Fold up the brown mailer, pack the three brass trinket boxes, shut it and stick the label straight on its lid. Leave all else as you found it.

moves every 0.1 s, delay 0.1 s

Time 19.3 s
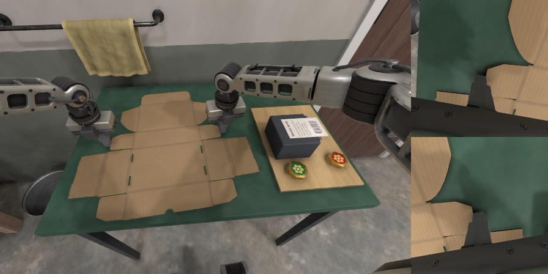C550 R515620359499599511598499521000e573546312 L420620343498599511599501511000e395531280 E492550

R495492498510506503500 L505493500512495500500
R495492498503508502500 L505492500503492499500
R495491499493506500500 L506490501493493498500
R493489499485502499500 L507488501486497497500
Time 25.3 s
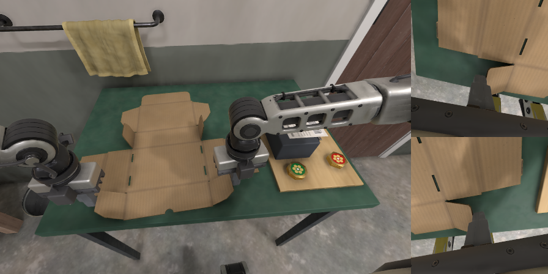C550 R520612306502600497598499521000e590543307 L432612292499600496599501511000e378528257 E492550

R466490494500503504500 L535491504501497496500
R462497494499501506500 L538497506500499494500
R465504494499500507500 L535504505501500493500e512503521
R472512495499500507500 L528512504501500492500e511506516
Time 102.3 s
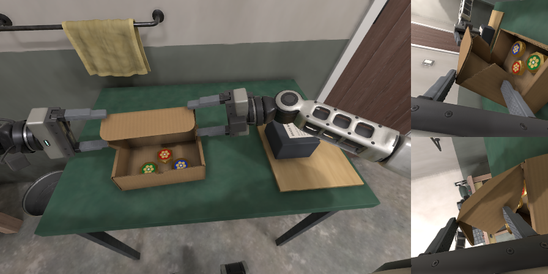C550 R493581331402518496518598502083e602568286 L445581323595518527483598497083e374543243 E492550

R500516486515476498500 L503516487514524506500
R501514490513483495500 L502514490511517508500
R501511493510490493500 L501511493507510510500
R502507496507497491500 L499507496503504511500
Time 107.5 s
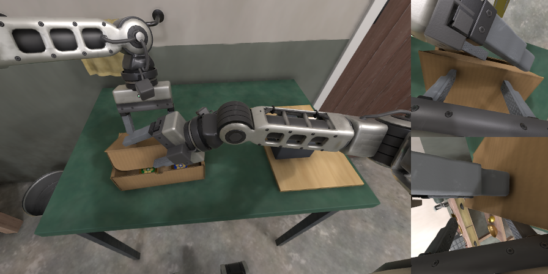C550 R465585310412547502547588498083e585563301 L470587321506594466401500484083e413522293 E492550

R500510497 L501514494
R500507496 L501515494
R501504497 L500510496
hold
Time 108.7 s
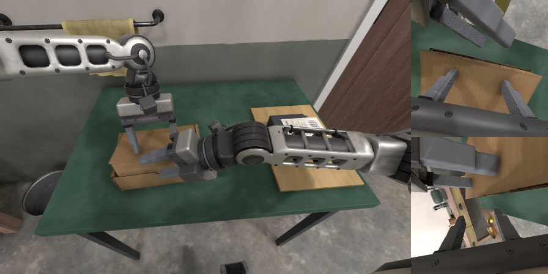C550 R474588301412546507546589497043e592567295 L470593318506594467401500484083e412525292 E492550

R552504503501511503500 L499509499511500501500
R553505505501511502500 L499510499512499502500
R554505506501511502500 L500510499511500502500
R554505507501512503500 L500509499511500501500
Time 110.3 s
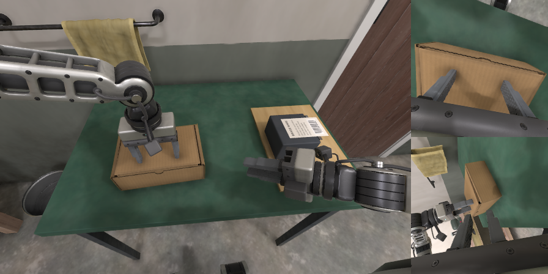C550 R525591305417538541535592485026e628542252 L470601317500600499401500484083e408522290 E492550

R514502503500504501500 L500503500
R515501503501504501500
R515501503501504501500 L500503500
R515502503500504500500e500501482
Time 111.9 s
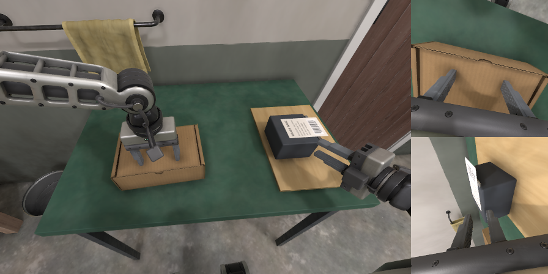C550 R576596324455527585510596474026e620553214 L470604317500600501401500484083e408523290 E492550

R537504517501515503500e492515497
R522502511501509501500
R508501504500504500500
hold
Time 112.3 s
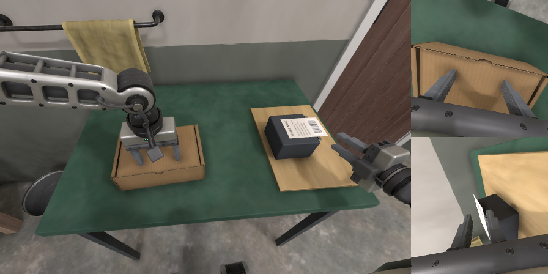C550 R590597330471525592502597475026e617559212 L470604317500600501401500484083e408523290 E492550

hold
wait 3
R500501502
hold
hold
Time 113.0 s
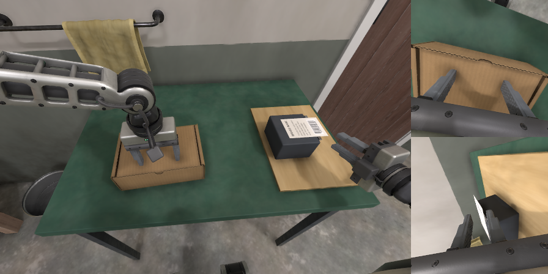C550 R590597330472525593502597474026e617560212 L470604317500600501401500484083e408523290 E492550

hold
R498501505 L492492498500500496500
R496503511 L483478497500500491460
R494503516 L475473496502500485460
R493504517 L471478494503500480460
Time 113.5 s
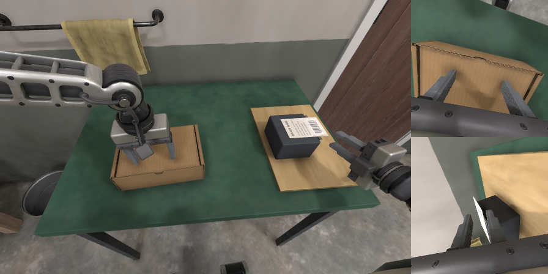C550 R589598332472525592502597474026e617561214 L467599316506600501402506484071e402522285 E492550

R494505516 L471481494503500477460
R496504512500500500474 L472482494503500477469
R498502507 L477485496503500480500
R499500502 L483489497503500485500
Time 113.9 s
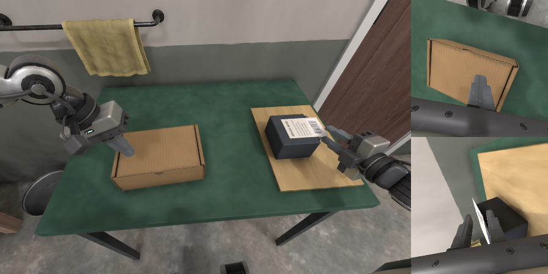C550 R587600339472525593502597474014e618564221 L455590314537593506409537485000e381526263 E492550

L490495499502500492500
hold
hold
hold
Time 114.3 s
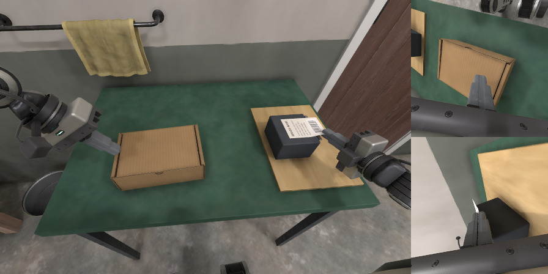C550 R586600339472525593502597474000e618565221 L450587313550586509415551486000e376528254 E492550

L500500500
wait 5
L500501500
hold
hold
hold
R499497500500499497500
R499493500500499494500
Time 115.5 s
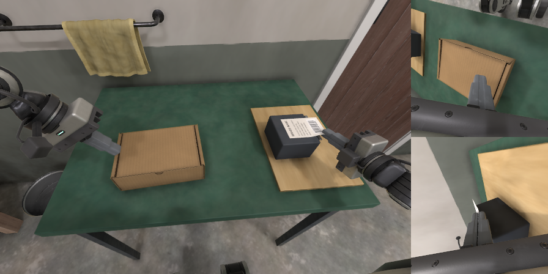C550 R586600339472525593502597475000e618565221 L450588313550586509415550486000e376528254 E492550

R499488500501499493500
R499483500501499493500
R499470501504498495500
R495460501507496497500 L501500500
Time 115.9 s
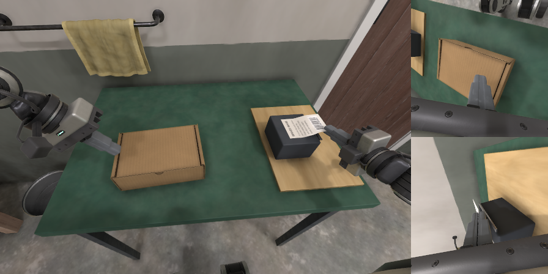C550 R586595339474527593511596475000e620561221 L450588313550586509415550486000e377528254 E492550

R481467502507491499500
R467480504505484501500
R456492506503478502500
R450499506502476503500
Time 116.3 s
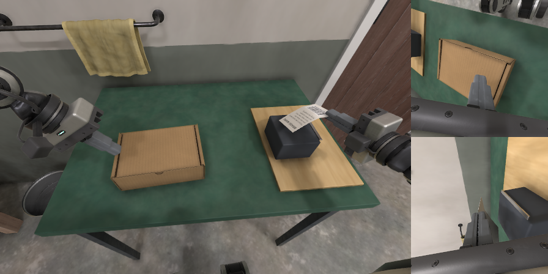C550 R578581340462519590516598486000e623555224 L450588313550586509415550486000e377528254 E492550

R451502505502476503500
R455502504501477502500
R460502503501480502500
R467501503501484502500
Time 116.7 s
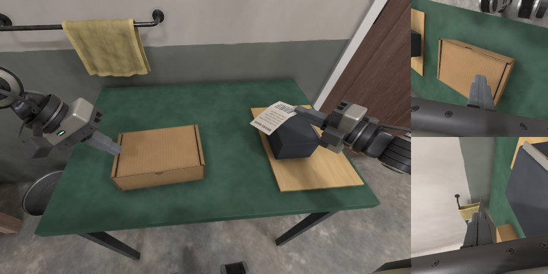C550 R557582343432515572515599494000e627552242 L450588313549586509415550486000e377528254 E492550

R472501502500485501500
R472502502500485501500
R469502502501484502500
R465501502501483502500
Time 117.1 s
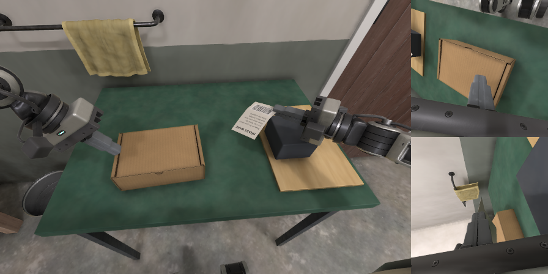C550 R544582344417512554514599499000e625552255 L450588313549586509415550486000e377528254 E492550

R462501502501481502500
R457501502501478502500
R453502502501475502500e469519546
R451502503501474502500e462516549
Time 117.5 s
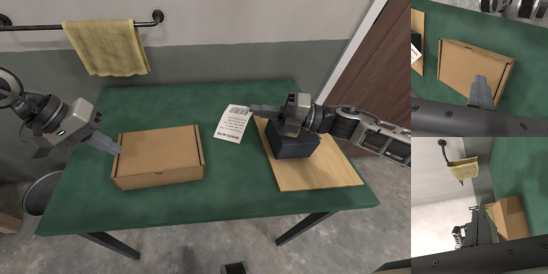C550 R528583344404508528510599504000e617561269 L450588313549586509415550486000e377528254 E492550

R452501503502474503500e455514548
R453501502502475503500e449511546
R453503501502477502500e444508542 Le501496502
R454505499503479502500 L499500500499501500500
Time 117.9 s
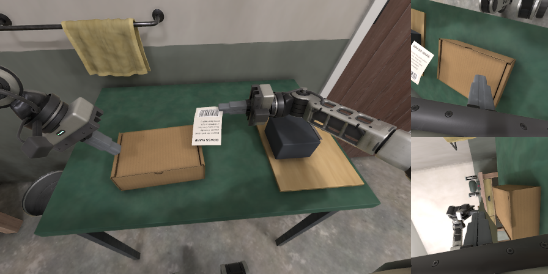C550 R507583345401504490503600509000e598567290 L450587313549586509415550486000e377528254 E492550

R455508495505483502500
R455512491507490501500 L500500500500500500500
R458516489508495501500
R468519490508498501500
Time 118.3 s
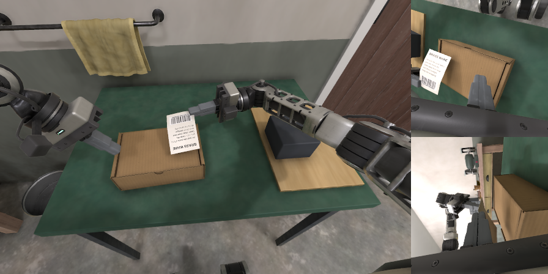C550 R487587343406503466498599516000e575569302 L450587313549587508415550486000e377527254 E492550

R478520492505500501500
R490517496
R497512499501501500500
hold
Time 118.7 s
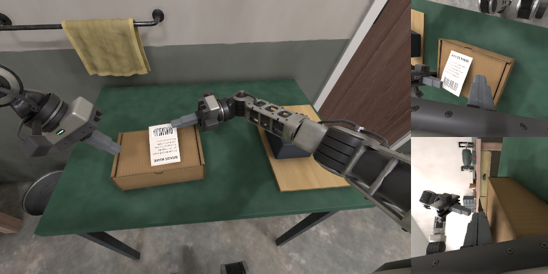C550 R477595340407505464496597523000e566572302 L450587313549587508415550486000e377527254 E492550

R500501500500500500500
hold
hold
R500500500
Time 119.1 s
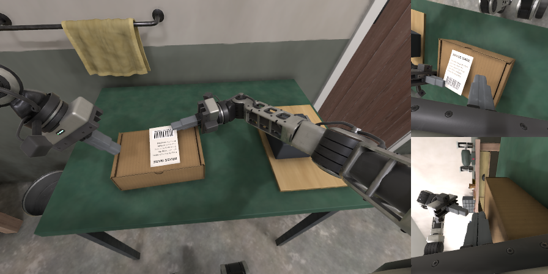C550 R477596340407505464496597524000e566573302 L450587313549587508415550486000e377527254 E492550

hold
L508502502500500502500
L519504504499500506500
L532506506498500511500
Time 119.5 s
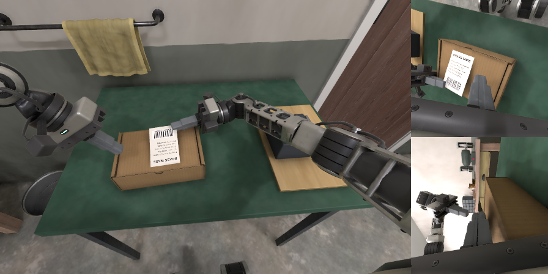C550 R477596340407505465496597524000e566573302 L452588314548588508414548486000e377527256 E492550

L542508507497500515500
L545511508498500516500
L543514508498500515500
L530521505499500510500
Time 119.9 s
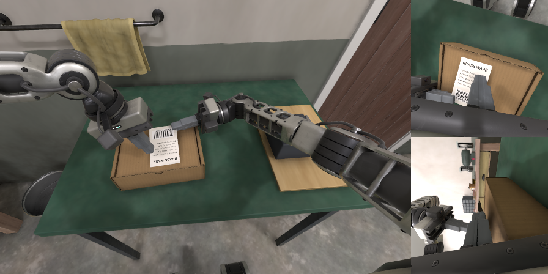C550 R477596340407505465496597524000e566573302 L470592317528596504405528485000e391523276 E492550

L514530502499500505500
L503528500e508509507
R500500500500500500510 L500518500
R500498500500500500509 L500508500
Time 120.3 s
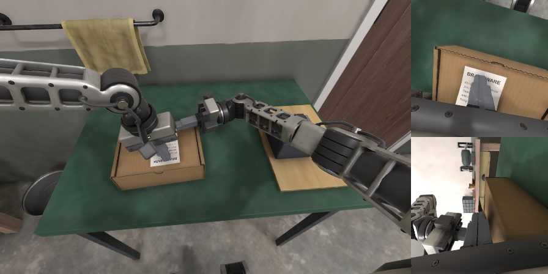C550 R477596340407505464496597524000e566573302 L476603318521598503403521484000e403525286 E492550

R500497501
R501497504
R501497507
R503496512
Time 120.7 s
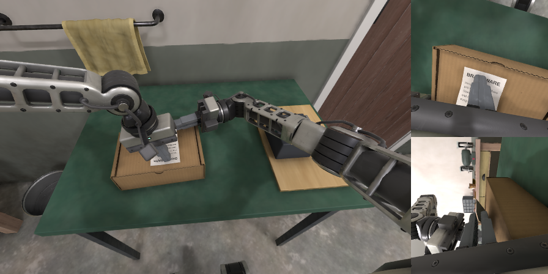C550 R477595341407505464496597524008e566572302 L475603318521598504403521485000e403525287 E492550

R504497515
R514496519499500498500
R528493521497500496500
R533490519495501492500 L500499501
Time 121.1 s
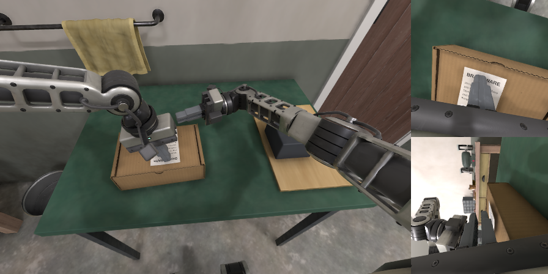C550 R481593348407506464498597523008e563569305 L476603318521598504403521485000e403525287 E492550

R529488514492502488500 L500492503
R526485511490502486500 L498487511
R526483510490501486532 L496488519
R528480510493501489500e518474506 L497496521
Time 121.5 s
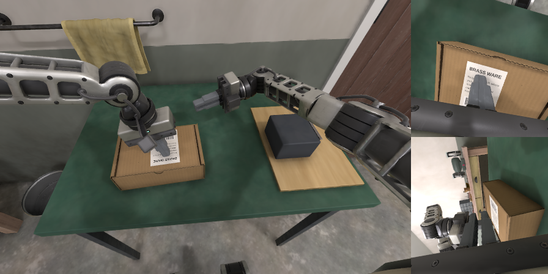C550 R494587354408518465516598511008e570562307 L475599321521598503403521484000e403524287 E492550

R532476509495501492500e521467508 L498507517
R531475508497500496500e518469504 L499512510
R526478507e511478503 L499513504
R515486504 L499504503
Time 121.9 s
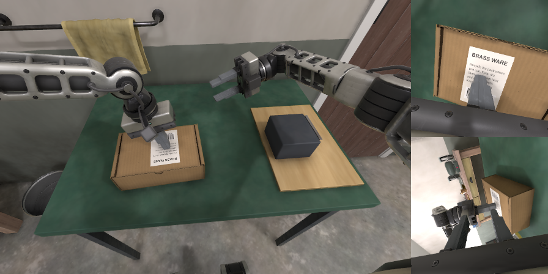C550 R507577357410525464525597504040e578550310 L474602327521598503403521485000e405526288 E492550

R506494502 L499494504
L497491512
L496491520
L497497521
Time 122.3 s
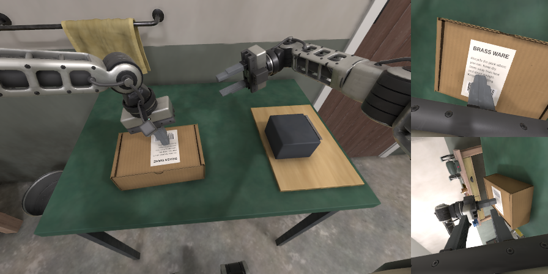C550 R510575358410525464525597504040e580547310 L473600331521598503403521484000e405526288 E492550

L498505517
L499510510
L499510504
L500507500
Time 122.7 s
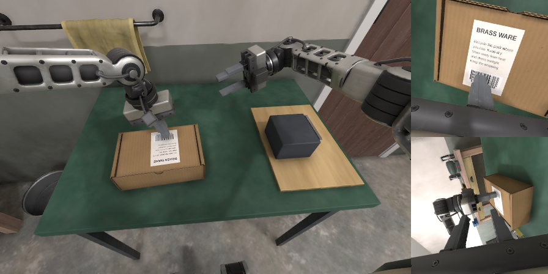C550 R510575358410525464525597504040e580547310 L472602337521598503404521484000e408528290 E492550

R500501500
L500497500
L500485499500500500540
L495472496501500499500
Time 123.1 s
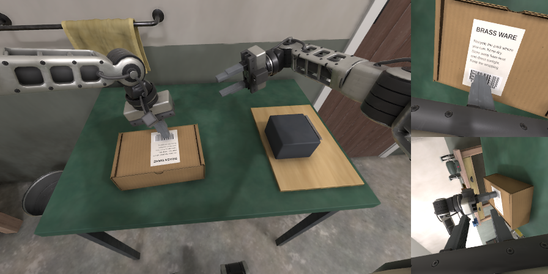C550 R510575358410525464525597504040e580547310 L472601337521598503403521485001e408528290 E492550

L486467492501500498500
L474473486500500496500
L465483479500500493500
L459488476501500492500
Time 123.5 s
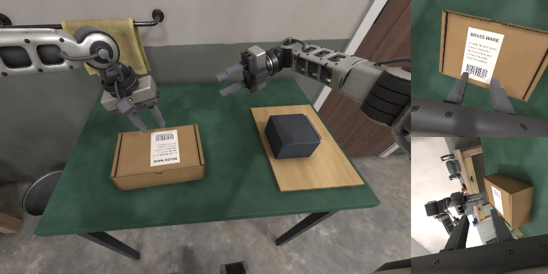C550 R510575358410525464525597504040e580547310 L464589332525597504405526485040e400523284 E492550

L458490475501500493500e460501456
L459490475501500493500e465500453
L459490475501500493500
L463492478500500494500
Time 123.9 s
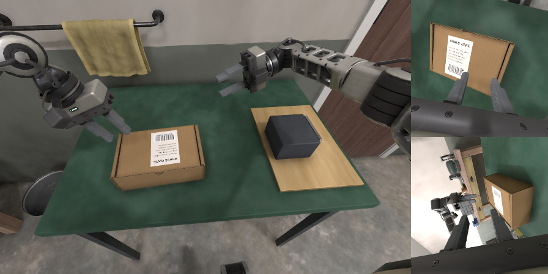C550 R510575358410525464525597504040e579546310 L446584321536593507408537485040e383523266 E492550

L471493483500500495500
L483497490500500497500
L494499496
hold
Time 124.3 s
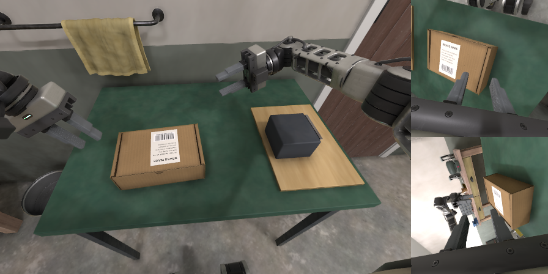C550 R510574358410525464525597504040e580547310 L436582315542590507411543485040e375525250 E492550

hold
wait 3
R500500499
hold
hold
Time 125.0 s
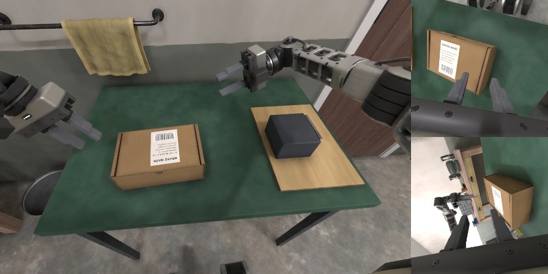C550 R510574358410525464525597504040e580547310 L436582315542591507411542485040e375525250 E492550

hold
hold
hold
hold
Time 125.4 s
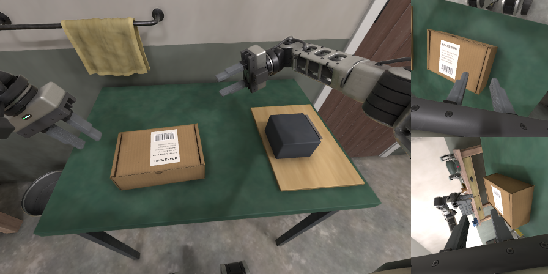C550 R510574358410525464525597504040e580547310 L436582315542591507411542485040e375525250 E492550

hold
hold
hold
hold
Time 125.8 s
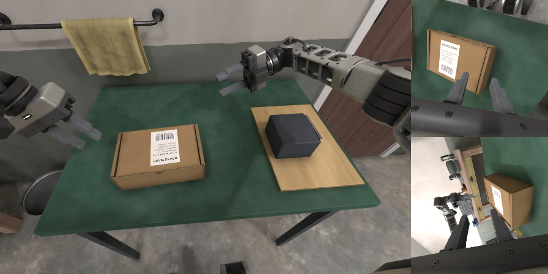C550 R510574358410525464525597504040e580547310 L436582315542591507411542485040e375525250 E492550

done
